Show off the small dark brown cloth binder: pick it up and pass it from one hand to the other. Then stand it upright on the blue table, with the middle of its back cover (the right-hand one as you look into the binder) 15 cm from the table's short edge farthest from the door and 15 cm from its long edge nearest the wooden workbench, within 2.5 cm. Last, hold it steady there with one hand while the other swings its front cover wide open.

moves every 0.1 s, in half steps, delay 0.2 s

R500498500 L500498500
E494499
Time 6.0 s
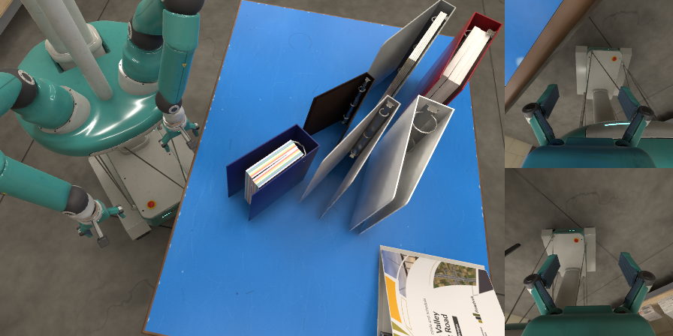C567 R398759310500600500417500444096e365636318 L451749378500600500417500444096e469624399

E479496
E456491
E430486
E404481
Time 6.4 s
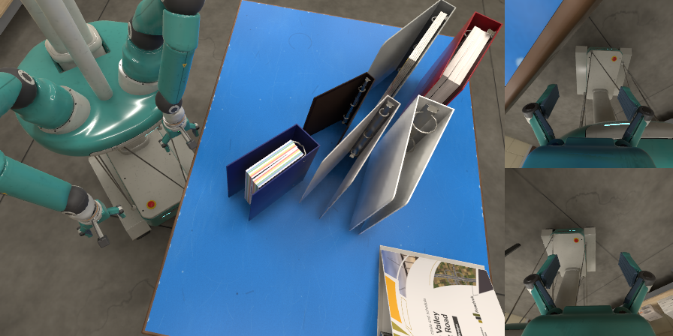C567 R398759310500600500417500444096e365636318 L451749378500600500417500444096e469624399

E380477
E359473
R498496501 L498496501 E343470
E331467
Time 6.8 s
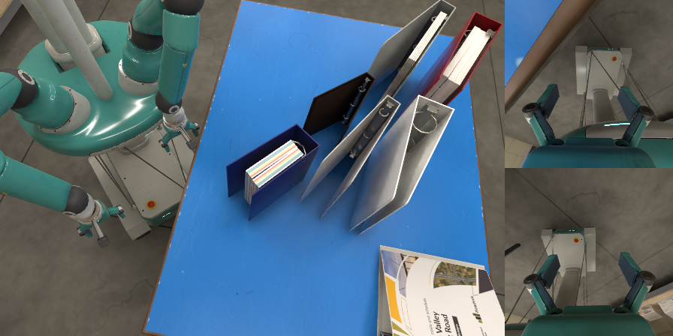C567 R398759309500600500417500444096e365636318 L451749378500600500417500444096e469624399

E323466
E321465
E323466
E331467
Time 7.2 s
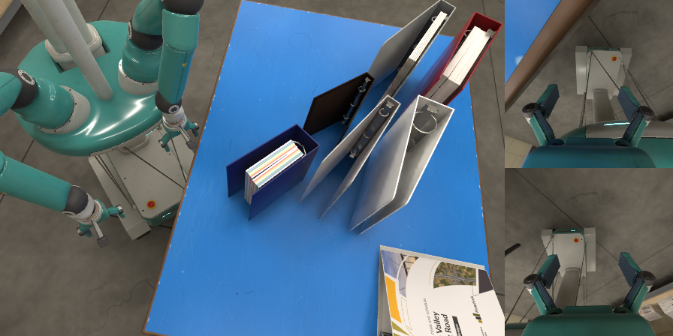C567 R397758310500600500417500444096e365636318 L451749379500600500417500444096e468624399

E344470
E361473
E382477
E406482
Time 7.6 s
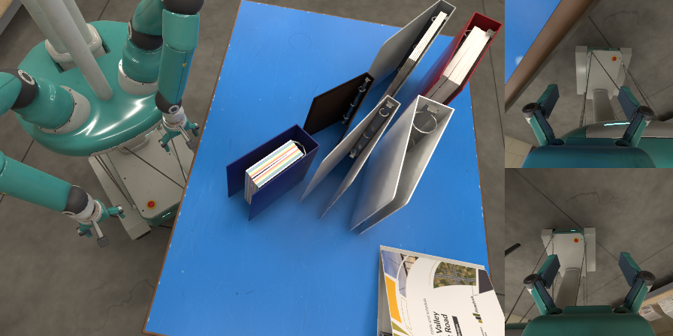C567 R397758310500600500417500444096e365636318 L451749379500600500417500444096e468624399

E433487
hold
hold
hold
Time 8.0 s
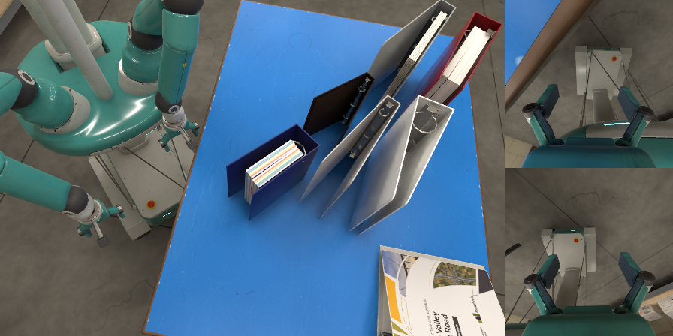C567 R397758310500600500417500444096e365636318 L451749379500600500417500444096e468624399

hold
hold
hold
hold
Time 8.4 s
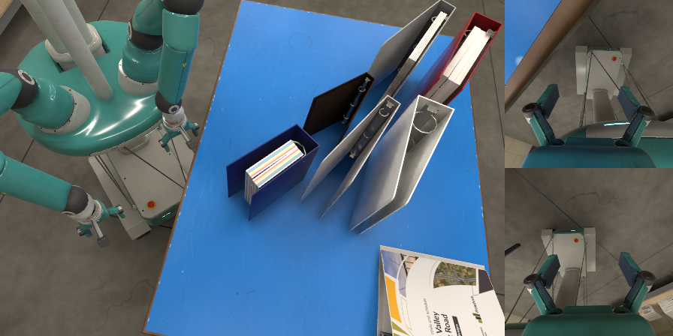C567 R397758310500600500417500444096e365636318 L451749379500600500417500444096e468624399

hold
E508501
E524504
E546507
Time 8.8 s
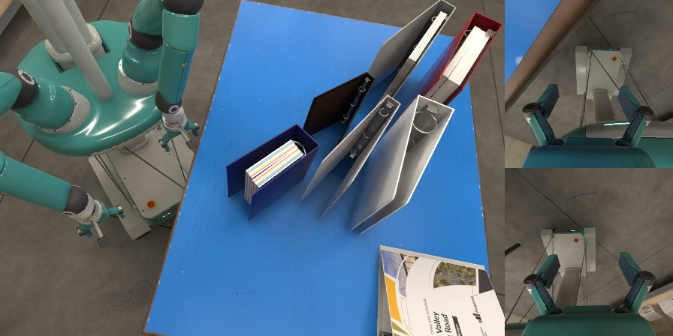C567 R397758310500600500417500444096e365636318 L451749379500600500417500444096e468624399

E569511
E592514
E613518
E632521
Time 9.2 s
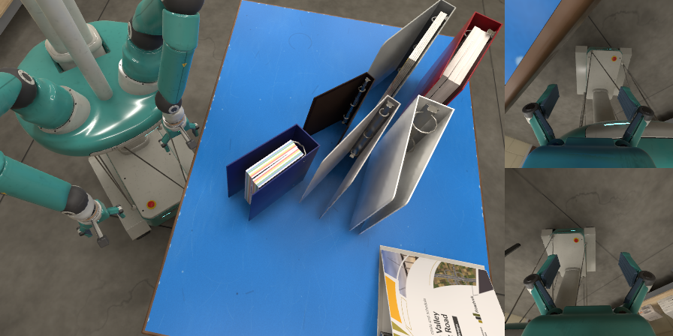C567 R397758310500600500417500444096e365636318 L451749379500600500417500444096e468624399

E648523
E662525
E674527
E682529
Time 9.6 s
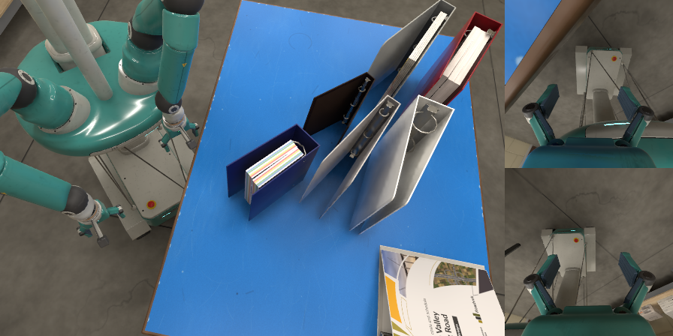C567 R397758310500600500417500444096e365636318 L451749379500600500417500444096e468624399

E686529
E687529
E684529
E678528
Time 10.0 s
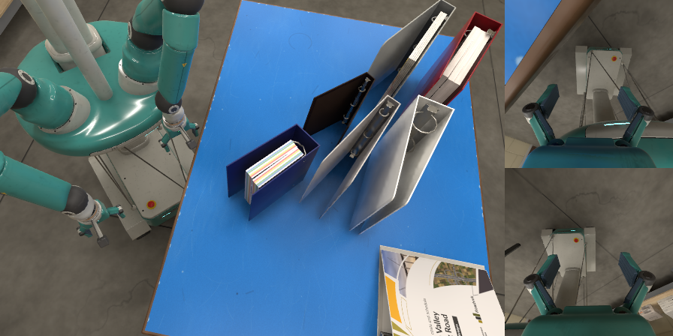C567 R397758310500600500417500444096e365636318 L451749379500600500417500444096e468624399

E669527
E656525
E641522
E623519
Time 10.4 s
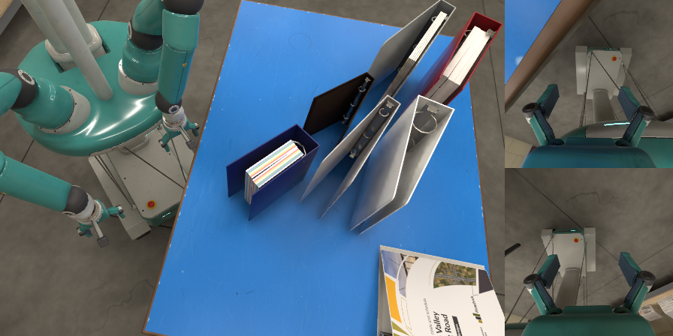C567 R397758310500600500417500444096e365636318 L451749379500600500417500444096e468624399

E602516
E580513
E557509
hold
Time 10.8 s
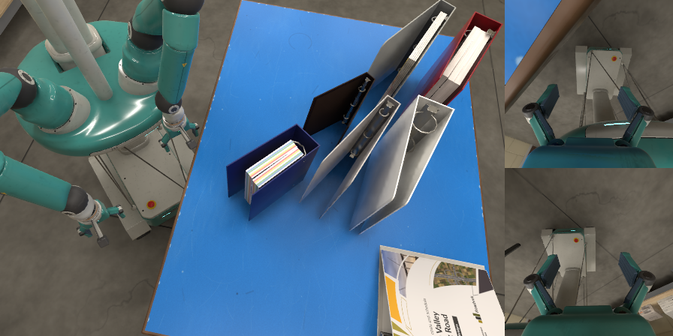C567 R397758310500600500417500444096e365636318 L451749379500600500417500444096e468624399

hold
hold
hold
hold
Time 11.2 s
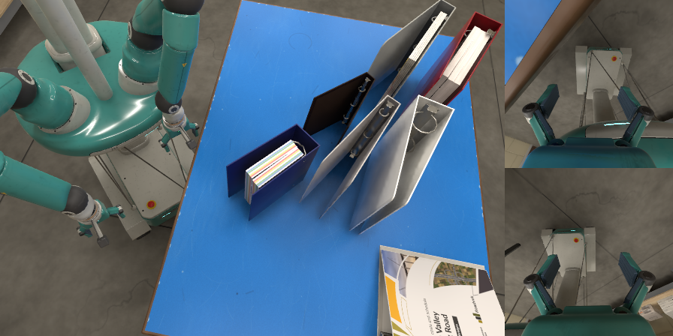C567 R397758310500600500417500444096e365636318 L451749379500600500417500444096e468624399

hold
hold
E499500
E485500
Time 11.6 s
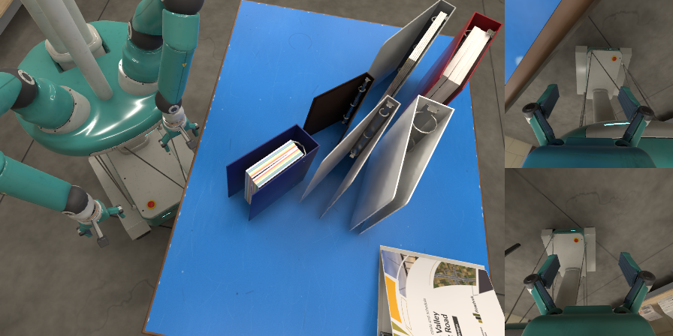C567 R397758310500600500417500444096e365636318 L451749379500600500417500444096e468624399

E459500
E426500
E394500
E369500
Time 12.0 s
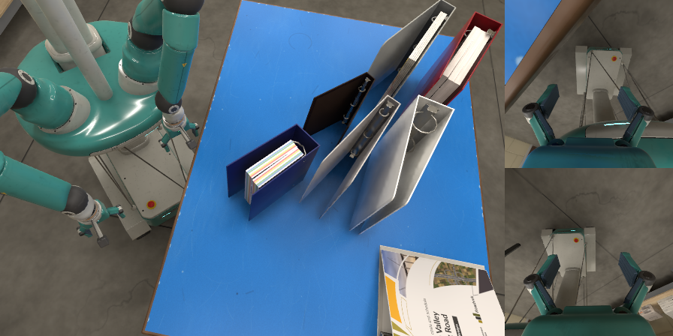C567 R397758310500600500417500444096e365636318 L451749379500600500417500444096e468624399

E353500
E349500
E357500
E376500
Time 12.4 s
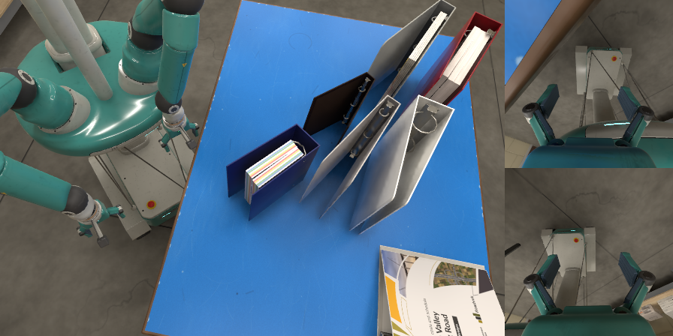C567 R397758310500600500417500444096e365636318 L451749379500600500417500444096e468624399

E405500
E440500
hold
hold
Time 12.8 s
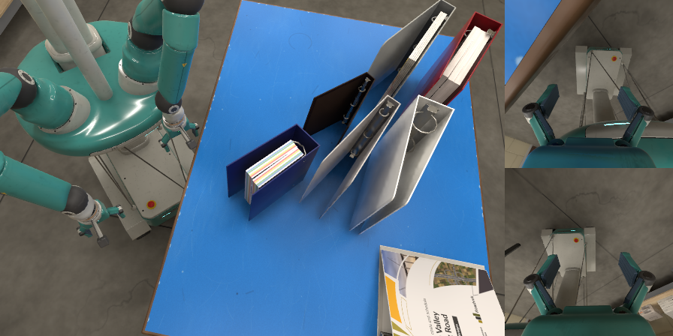C567 R397758310500600500417500444096e365636318 L451749379500600500417500444096e468624399

hold
hold
hold
hold
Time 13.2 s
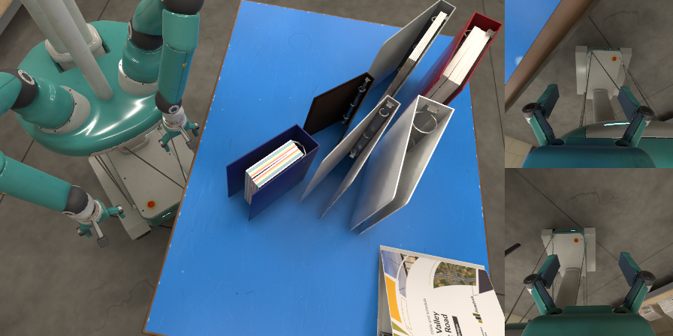C567 R397758310500600500417500444096e365636318 L451749379500600500417500444096e468624399

hold
R500490500e502494499 L501490502e502494499
R500474500e502478499 L501474502e502478499
R500458500e500462500 L500458500e500462500
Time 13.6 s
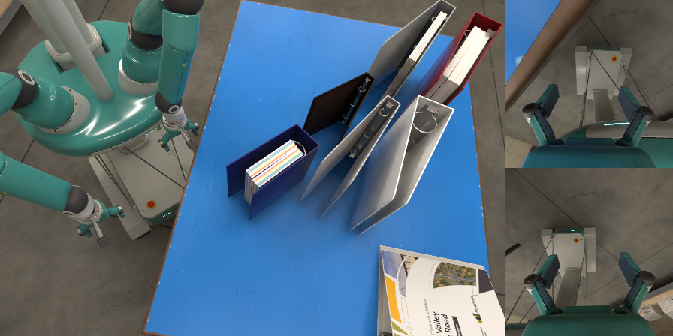C567 R397758310500600500417500444096e365636318 L451749379500600500417500444096e468624399

R500452503e500456500 L498452501e498456501
R500454503e500458500 L500454500e500456500
R500464500e503466497 L500462500e502466496
R500480500e502482496 L500480500e502482496
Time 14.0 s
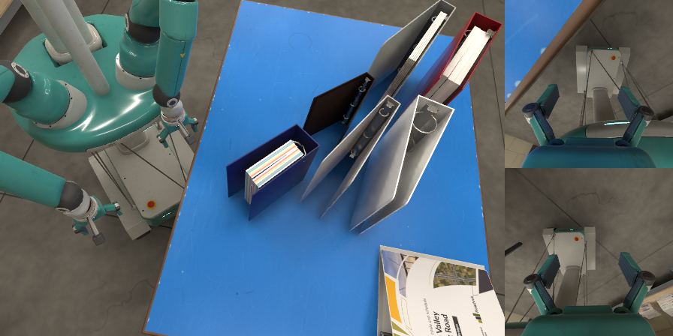C567 R398750310500600500417500444096e365629318 L451740379500600500417500444096e468616400

hold
hold
hold
L498496501
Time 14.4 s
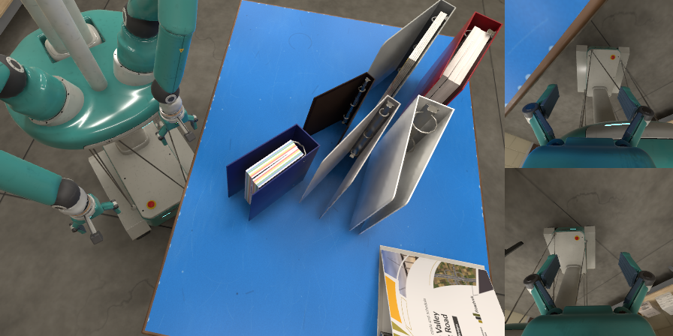C567 R398747310500600500417500444096e365624318 L451737378500600500417500444096e469612399

L498496501500500500460
L501486502502490496460
L505472503505478493460
L513448500507460489500
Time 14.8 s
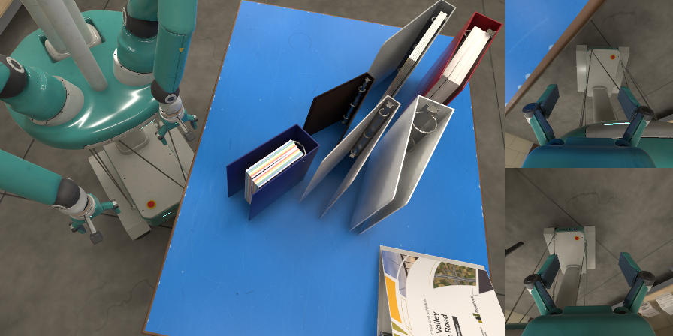C567 R398747310500600500417500444096e365624318 L451737379500600500418500443096e468612399

L519426494508444485460
L529408478508436485463
L541398462508436488500
L556396449505444493500
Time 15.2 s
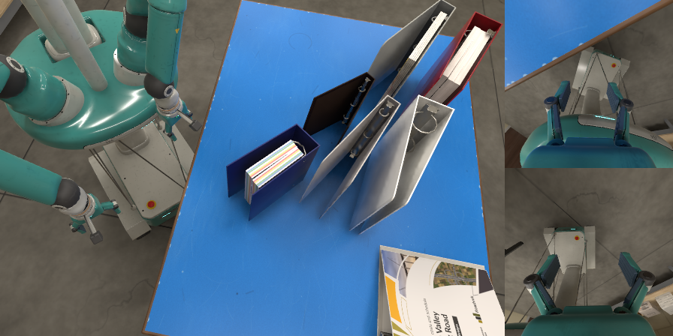C567 R398747310500600500417500444096e365624318 L454724378508599507441510420056e464605406

L570398443502454496500
L585404446500464494500
L597408454499468493500
L606414464498472494500
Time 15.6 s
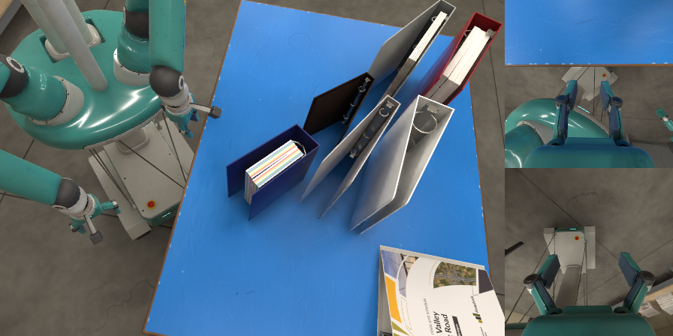C567 R398747310500600500417500444096e365624318 L467703367509599513476514404040e462601416

L614418473496474493500
L619422485497474490500
L622426495498474489500
L626432508500474487500
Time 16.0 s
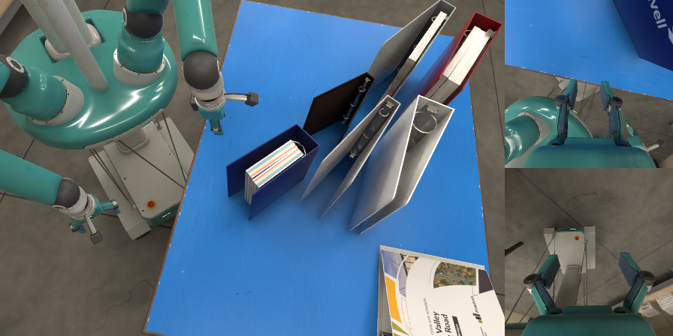C567 R398747310500600500417500444096e365624318 L489685359510599512497513401040e466602418

L629436519500474487500
L628442530500472487500
L628448538500472487500
L630458547500470487500
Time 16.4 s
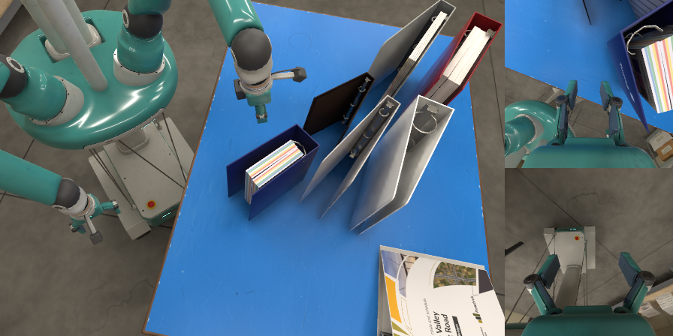C567 R398747310500600500417500444096e365624318 L516671361514598514517511402040e471606416

L628466554498468486500
L626484555497470487500
L622498554494470490500
L602510542492476491500
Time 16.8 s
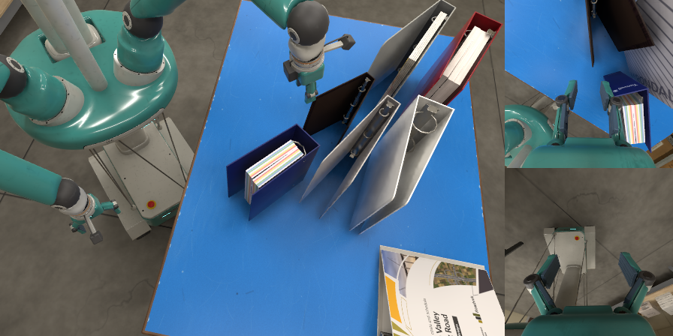C567 R398747310500600500417500444096e365624318 L542662371519597516539507408040e480613414

L573514530494484492500
L540510516498492494500
L514502507499496496500
hold
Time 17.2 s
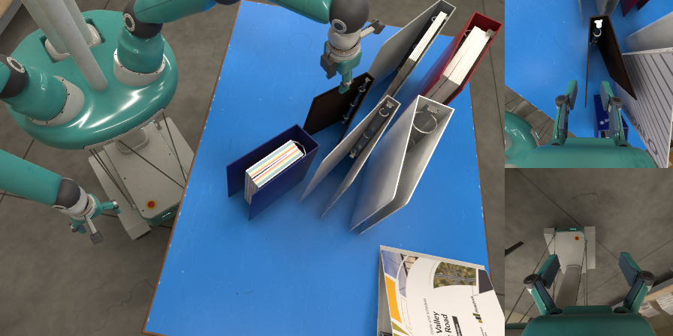C567 R398747310500600500417500444096e365624318 L561665379521597514553501415040e491624411

hold
hold
hold
L500496500
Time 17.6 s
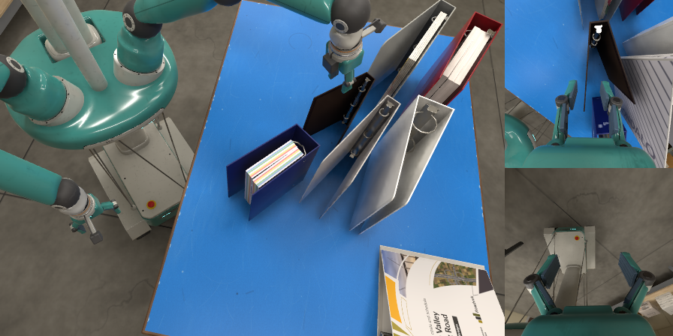C567 R398747310500600500417500444096e365624318 L562665379522597514554500416040e491625411

hold
L500496500
hold
hold
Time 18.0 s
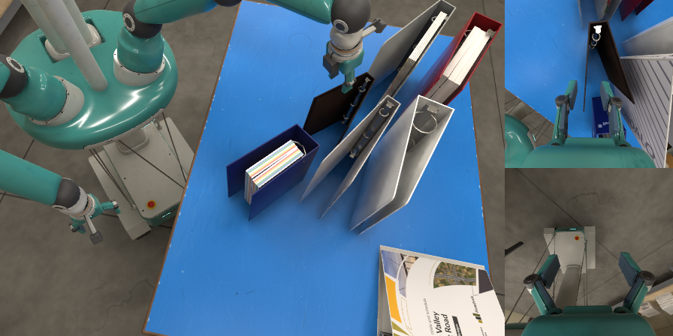C567 R398747310500600500417500444096e365624318 L562665379522597514554500416040e491625411

hold
L505512509500504500500
L514530517500508500500
L524546522500508500500
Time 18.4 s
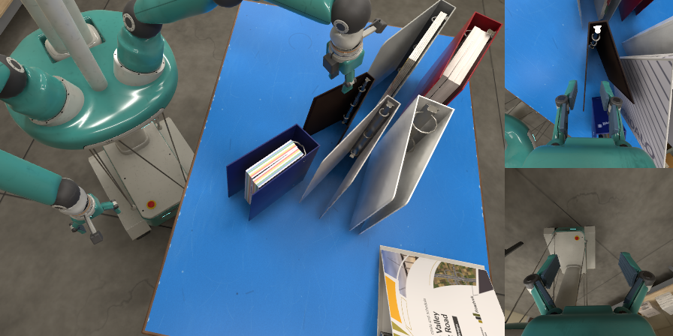C567 R398747310500600500417500444096e365624318 L562665379522597514554500416040e491625410

L528554523500506500500
L529554522
L528548518
L522536513
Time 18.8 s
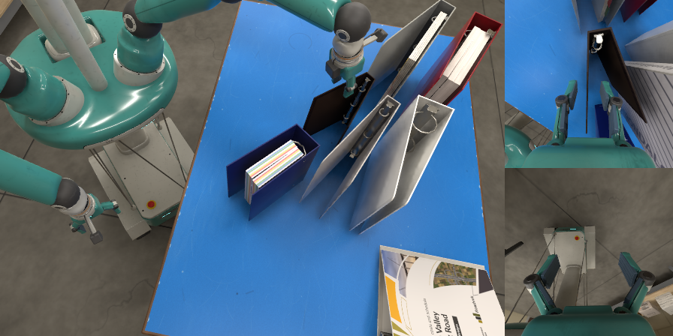C567 R398747310500600500417500444096e365624318 L567676383523597513549500413040e493626414

L513524510
L507510505
hold
hold
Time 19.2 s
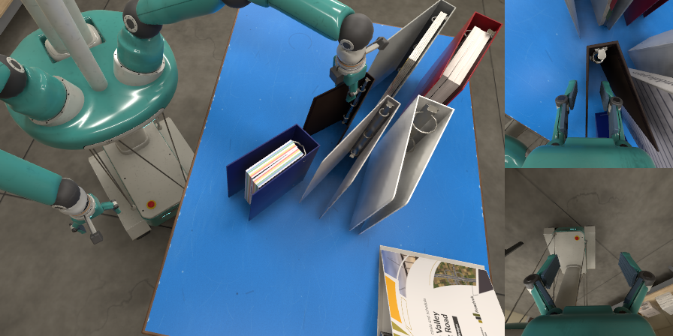C567 R398747310500600500417500444096e365624318 L572683386523597513549500413040e496630415

L498496501500500500460
hold
hold
hold
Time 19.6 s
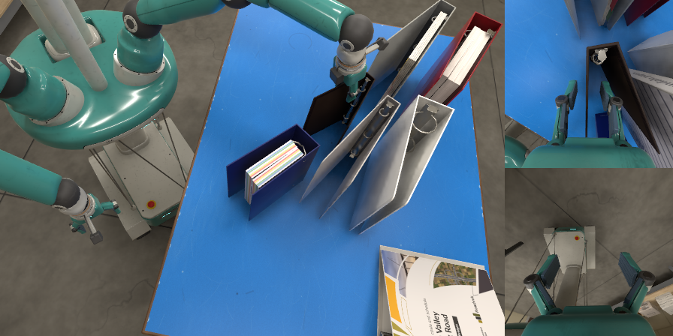C567 R398747310500600500417500444096e365624318 L572683386523597513549500413039e497630415

hold
hold
hold
hold
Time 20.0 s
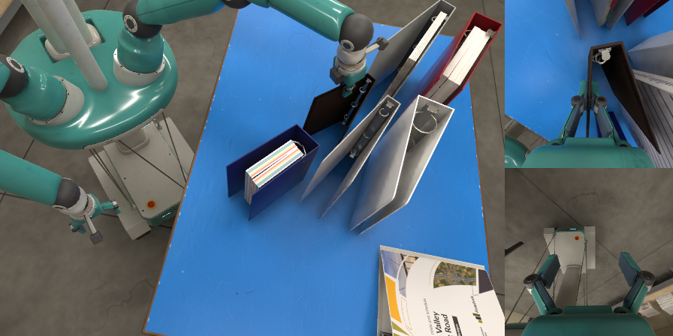C567 R398747310500600500417500444096e365624318 L572683386523597513549500413003e497630415

hold
hold
hold
hold
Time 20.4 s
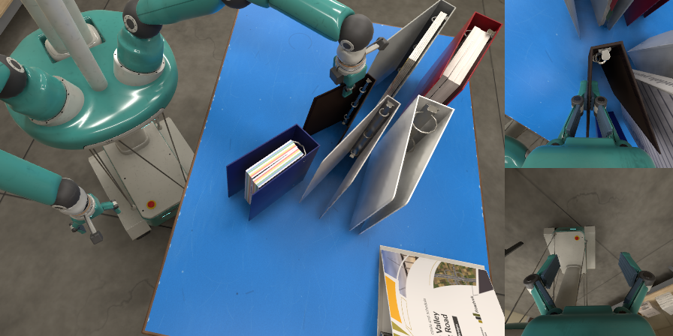C567 R398747310500600500417500444096e365624318 L572683386523597513549500413002e497630415

hold
hold
R512490505499494493460 L497488503
R528480511497486484460 L495478504
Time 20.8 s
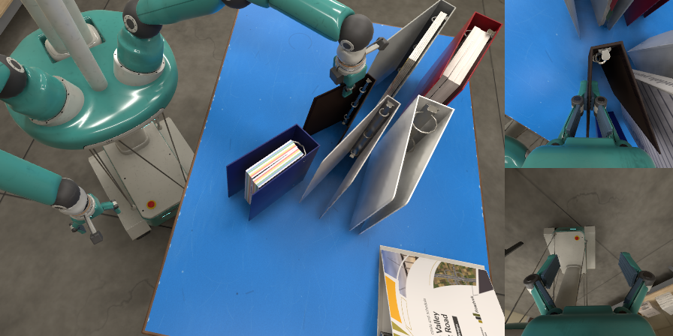C567 R398747310500600500417500444096e365624318 L572683386523597513549500413002e497630415

R548468519495476473460 L488468510
R563458528494468466500 L474464519499502498500
R569450531493464461460 L450464534499504498500
R567444532492464460463 L426470545500506500500
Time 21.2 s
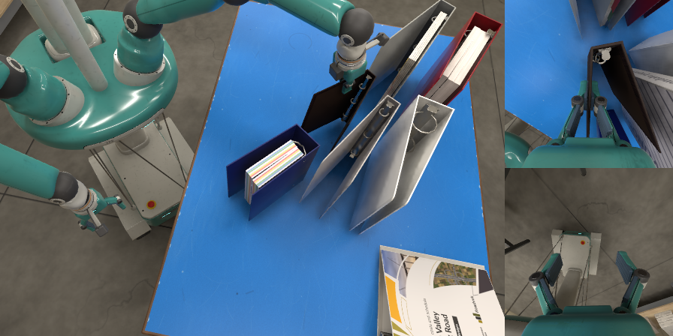C567 R406742312514599499426510434083e364621321 L570680387522597513549500413002e496628416

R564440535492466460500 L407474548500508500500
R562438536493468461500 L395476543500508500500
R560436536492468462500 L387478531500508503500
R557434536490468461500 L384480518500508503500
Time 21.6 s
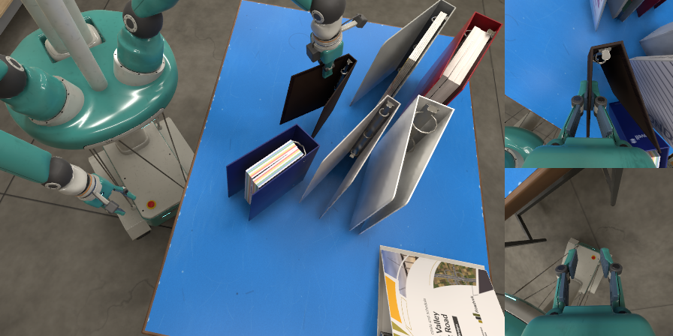C567 R420730319542591500450523416040e362615326 L554674396524596512545500411002e484612429

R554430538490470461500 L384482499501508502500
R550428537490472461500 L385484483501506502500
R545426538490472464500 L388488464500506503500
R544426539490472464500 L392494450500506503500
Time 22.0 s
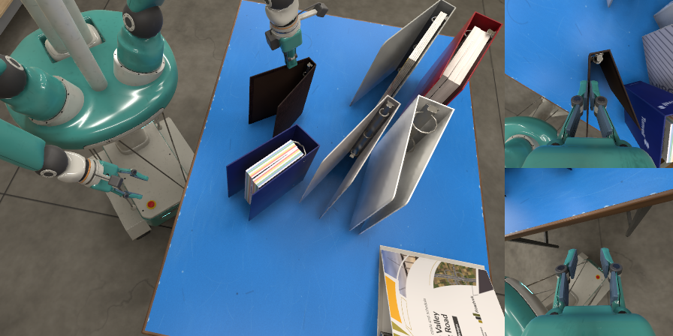C567 R432716327565576506478526406040e359610331 L530671398525596510539500408003e467600441

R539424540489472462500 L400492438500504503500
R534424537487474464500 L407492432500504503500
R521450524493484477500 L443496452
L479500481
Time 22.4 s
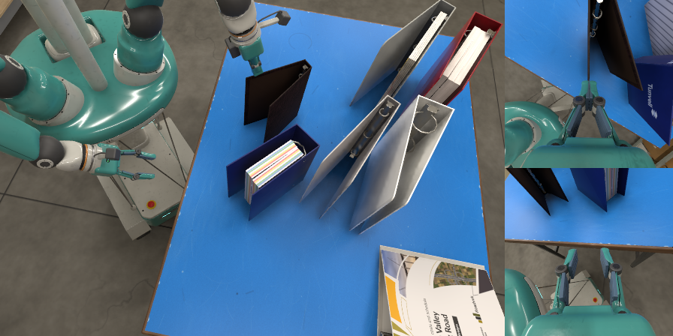C567 R441701335580557515504521402040e357607335 L507669387525596509536499407000e460597445

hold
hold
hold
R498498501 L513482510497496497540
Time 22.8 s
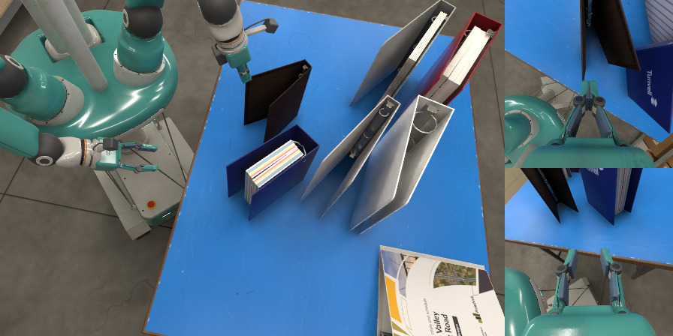C567 R443697337583552518510518402040e356606337 L503669383524597509535499406000e460597443

L532466522498492494500
L557456538498494494500
L577460547499496496500
L585488543500498500500
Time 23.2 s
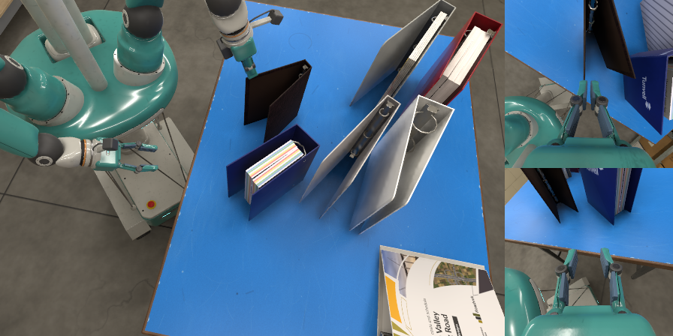C567 R443697338583552518510518402040e356606336 L507665386526596508538497408011e459597444

L578518533504500505500
L552524518505500506500
L525514508
L507504505
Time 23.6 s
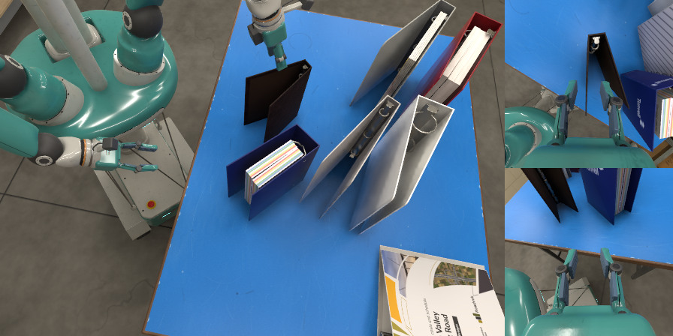C567 R443697338583552518510518402040e356606336 L524664394525596509539499408040e462598444

R498496501
hold
hold
L499498498
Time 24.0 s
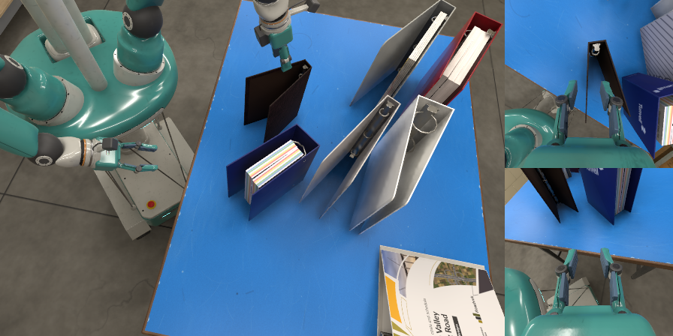C567 R443697338583552518510519402040e356606337 L526665395524597510540500408040e464599442

hold
hold
L499498498
hold
hold
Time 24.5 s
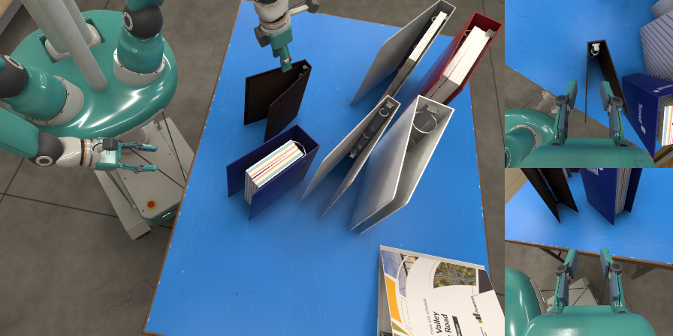C567 R443697337583552518510518402040e356606337 L526665395524597510540500408040e464599442

hold
L503514500
L507532502
L510550502
